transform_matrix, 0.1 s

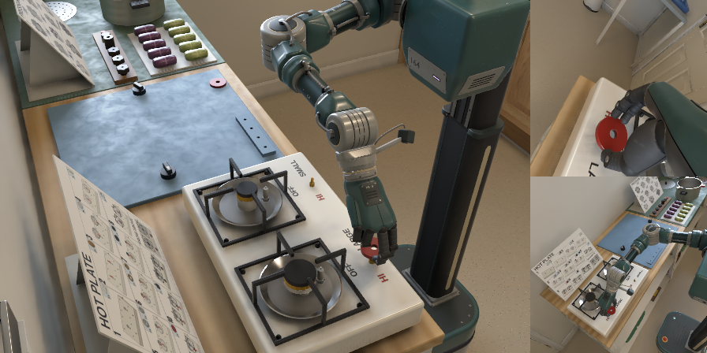R 425 313 983, -1 0 -100, 14 99 -1, 42, tips 15 17 124, 24 73 125, 6 74 125, -10 42 57, -22 41 52. Base. Camera 906 887 1767, -32 -69 -65, -90 43 -2
matrix: -0.990 0.141 -0.013 0.425 0.141 0.990 -0.003 0.313 0.013 -0.005 -1.000 0.983; gripper: 0.042; thumb: 0.015 0.017 0.124; index: 0.024 0.073 0.125; middle: 0.006 0.074 0.125; ring: -0.010 0.042 0.057; little: -0.022 0.041 0.052
base: 0.000 0.000 0.000

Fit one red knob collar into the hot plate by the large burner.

matrix: -0.990 0.141 -0.013 0.425 0.141 0.990 -0.004 0.313 0.012 -0.006 -1.000 0.966; gripper: 0.027; thumb: 0.016 0.025 0.123; index: 0.023 0.068 0.124; middle: 0.006 0.072 0.125; little: -0.021 0.041 0.052
